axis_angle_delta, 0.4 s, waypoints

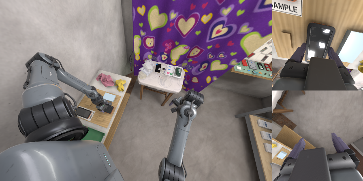R 535 19 286, 0 0 -100, 0 -100 0, 94. L 124 459 41, 0 0 -100, 83 56 0, 79. Base. Camera 200 51 911, 29 37 -88, 79 -61 0

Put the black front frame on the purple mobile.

left position: 0.1 0.1 -0.6; rotation: 0.90 0.42 0.15 0.1; gripper: 7.6
base: 0.0 0.0 0.0
